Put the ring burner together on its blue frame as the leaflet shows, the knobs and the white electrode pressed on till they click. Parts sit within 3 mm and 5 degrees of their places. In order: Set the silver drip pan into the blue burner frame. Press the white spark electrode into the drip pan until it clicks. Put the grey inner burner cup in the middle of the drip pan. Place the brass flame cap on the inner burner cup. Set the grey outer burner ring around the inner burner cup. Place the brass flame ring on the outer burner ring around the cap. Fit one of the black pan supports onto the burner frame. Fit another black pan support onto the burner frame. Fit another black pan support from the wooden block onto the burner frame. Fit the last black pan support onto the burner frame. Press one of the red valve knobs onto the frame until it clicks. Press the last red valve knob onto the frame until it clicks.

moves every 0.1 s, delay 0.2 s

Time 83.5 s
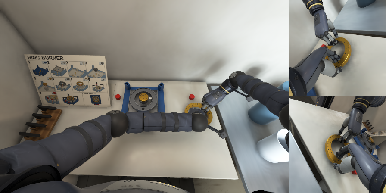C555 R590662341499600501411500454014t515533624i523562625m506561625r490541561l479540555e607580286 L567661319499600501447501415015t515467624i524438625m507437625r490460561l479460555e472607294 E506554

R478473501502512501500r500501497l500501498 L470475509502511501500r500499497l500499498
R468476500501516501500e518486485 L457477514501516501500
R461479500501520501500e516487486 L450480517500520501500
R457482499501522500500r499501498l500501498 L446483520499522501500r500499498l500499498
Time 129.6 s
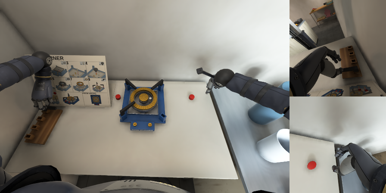C555 R592645365500600499553501585032t515523624i524570625m507571626r490540566l478539560e619575276 L369637336471596497492501600023t515472625i524434626m506434626r490460566l478461560e379566291 E506554

L491504504501507502500
L497503501500503501500
hold
hold
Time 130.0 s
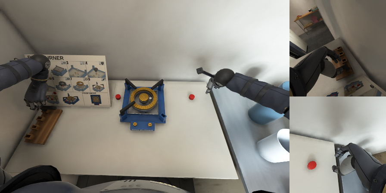C555 R592645365500600499553501585032t515523624i524570625m507571626r490540566l478539560e619575276 L362639338470595503510500599023t515472625i524434626m506434626r490460566l478461560e378565290 E506554

hold
L500500501
hold
L500500500
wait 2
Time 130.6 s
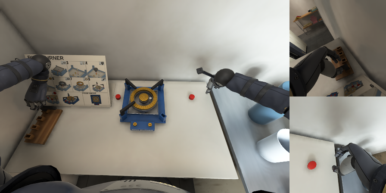C555 R592645365500600499553501585032t515523624i524570625m507571626r490540566l478539560e619575276 L362639338470595503511501599023t515472625i524434626m506434626r490460566l478461560e378565290 E506554

L500506500501501500500
L501513500
L501518500
L500520500
L500516500
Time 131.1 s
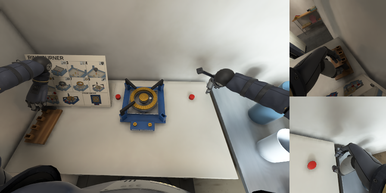C555 R592645365500600499553501585032t515523624i524570625m507571626r490540566l478539560e619575276 L362642338470595504512500599023t515472625i524434626m506434626r490460566l478461560e378566290 E506554

L500510500
L500504500
hold
hold
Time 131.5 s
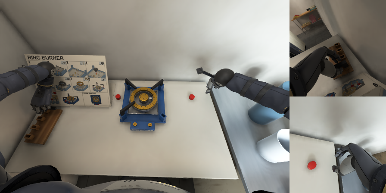C555 R592645365500600499553501585032t515523624i524570625m507571626r490540566l478539560e619575276 L362649338470595504511500599023t515472625i524434626m506434626r490460566l478461560e380570291 E506554

Lt500494500i500506500m500506500
hold
Lt500494500i500506500m500506500
Lt500495500i500507500m500506500
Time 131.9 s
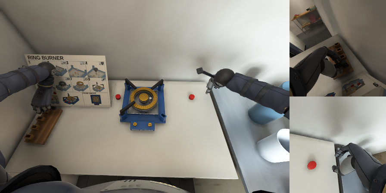C555 R592645365500600499553501585032t515523624i524570625m507571626r490540566l478539560e619575276 L362649338470595504512500599018t515470625i524437626m506437626r490460566l478461560e380570292 E506554

Lt500495500i500506500m500506500
Lt500500499i500503499m500503499
Lt501488496i498505497m500504497r500500499l500500499
Lt503477491i497509496m499508495r500500497l501500497
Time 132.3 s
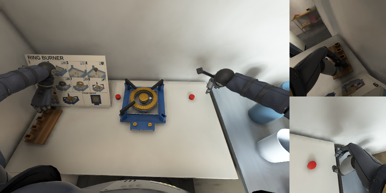C555 R592645365500600499553501585032t515523624i524570625m507571626r490540566l478539560e619575276 L362649338470595504512500599009t515467625i525443626m506443626r490460566l478461560e380570292 E506554

Lt504469487i497513495m499512494
Lm499512494r500500497l501499497
R495501500500498500500 L501494500t504472488i498515494m500513493r500500497l501499497
R485504501500494500500 L501485500i497515494
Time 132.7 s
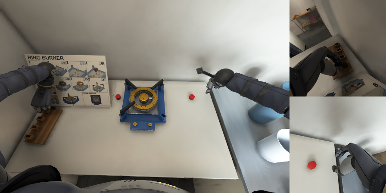C555 R592645365500600499553501585032t515523624i524570625m507571626r490540566l478539560e619575276 L362649338470595504512500599007t515464624i524443626m506443625r490460563l479461557e381570292 E506554

R473509501501489500500 L502478498t503473488r500500497l500500498
R463514501501485500500 L505477496500498500500i496514494r500500497l500500498
R466516501500486500500e489507509 L516480492500493500500
R477517501500491500500e491505508 L531484486500486500500r500499498l500499498
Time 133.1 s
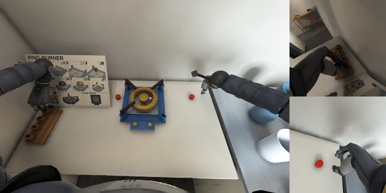C555 R583648365500600500542500591032t515523624i524570625m507571626r490540566l478539560e618576277 L363643337470595504511500599006t515464624i524443626m508443625r490460560l479460554e379567290 E506554

R489513500500495500500 L544487481500480500500
R497506499 L553489478500476500500
L558491478500474499500r499499499l500499499e498499498
L559494480500473499500
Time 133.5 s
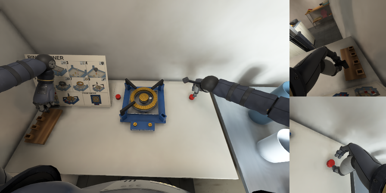C555 R575654365500600500530500595032t515523624i524570625m507571626r490540566l478539560e614579280 L378636330469595497488499599006t514464624i523443625m508443625r490459558l479459552e376565287 E506554

L560495483500472499500
L561496486500471499500t504472487r500499499
L562496489500471499500
L563497490500471499500
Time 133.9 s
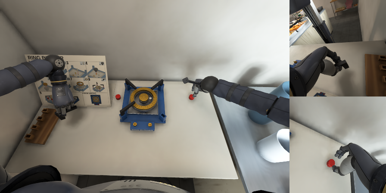C555 R574654365500600500530500595032t515523624i524570625m507571626r490540566l478539560e614580280 L404633322473595486449499586006t514464624i523443625m508443625r490459557l478459551e375566285 E506554

L564497492500471499500e502502502
L564498494500471498500e502503502
L563498496501471498500e503504503
L563499498501471499500e505506505
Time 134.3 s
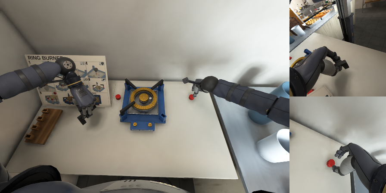C555 R574655365500600500530500595032t515523624i524570625m507571626r490540566l478539560e613580280 L432632317482595476418499557006t515464624i523443626m508442625r490458556l478459551e376568286 E506554

L564499501501471499500e508506509
R500500500 L564499503501471499500t505473488m498514493r500499499
L563499506501471499500
L562500508501472499500
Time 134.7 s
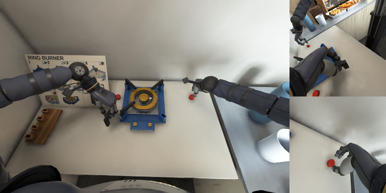C555 R574654365500600500530500595032t515523624i524570625m507571626r490540566l478539560e614580280 L460632316494596472401499517006t515464624i523443626m508442625r490458556l478459551e378570289 E506554

L559501509501474499500
L554501510502475499500
L551500511502477500500e527505523
L550500512501478500500
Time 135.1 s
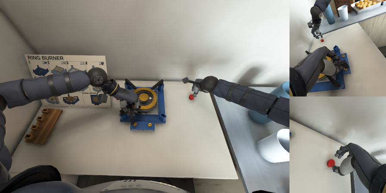C555 R574654365500600500530500595032t515523624i524570625m507571626r490540566l478539560e613580280 L486632320506596472403499476006t515464624i523443626m508443625r490457556l478459551e386574297 E506554

L549502514501478499500
L548503516501479499500
L541503516502482500500
L530504512502487500500
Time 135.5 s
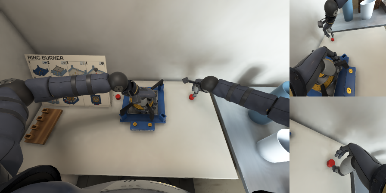C555 R574654365500600500530500595032t515523624i524570625m507571626r490540566l478539560e613580280 L508633325514596476416499446006t515464624i523443626m508443625r490457556l478459551e400578306 E506554

L517503507501492499500
L507501503
Li498513495
hold
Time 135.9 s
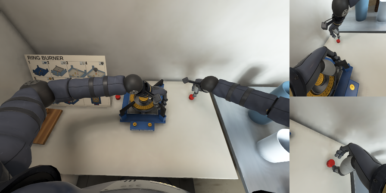C555 R574654365500600500530500595032t515523624i524570625m507571626r490540566l478539560e613579280 L519634329518596479426499433006t515464624i523443626m508443625r490457556l478459551e412584310 E506554

hold
hold
hold
hold
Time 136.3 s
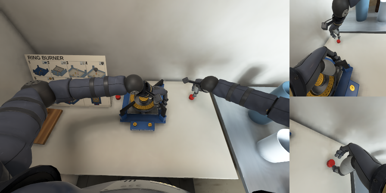C555 R574654365500600500530500595032t515523624i524570625m507571626r490540566l478539560e613579280 L520634330518596480426500432006t515464624i524443626m508443625r490457556l478459551e412584310 E506554

L499503500501498499500
L500506501501497498500
L500507500501498498500
L500507500
L500510500
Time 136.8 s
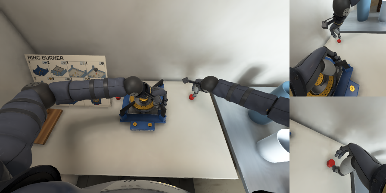C555 R574654365500600500530500595032t515523624i524570625m507571626r490540566l478539560e613580280 L520635330520596481428501431006t515464624i524443626m508443625r490457556l478459551e412586309 E506554

L500513500
L500513500
L500511500m497515492
L500506500
